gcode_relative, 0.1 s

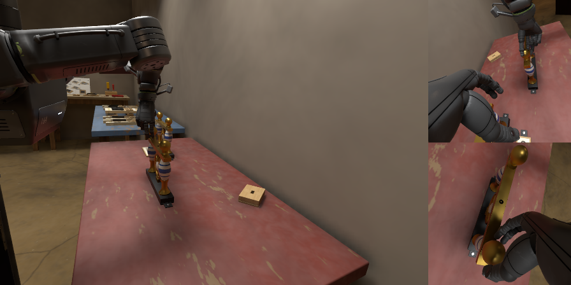R 387 173 193, 14 51 -85, -23 -82 -53, 43, tips 12 11 105, 20 67 105, 5 68 106, -8 34 55, -18 33 50. L 370 424 277, -22 -19 -96, -64 77 0, 58, tips 12 -4 104, 20 -74 105, 5 -74 105, -8 -34 56, -18 -33 50. Camera 336 -674 386, 33 91 -27, 94 -32 7

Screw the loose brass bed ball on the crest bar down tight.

T1 G91 G1 X0.0 Y0.0 Z0.0 A0.0 B0.0 C0.0 S36.9
T1 M100 (thumb) 0.1 2.4 0.0
T1 M100 (index) 0.0 -2.6 0.0
T1 M100 (middle) 0.0 -3.0 0.0
T2 G91 G1 X0.0 Y0.0 Z0.0 A0.0 B0.0 C0.0 S58.3
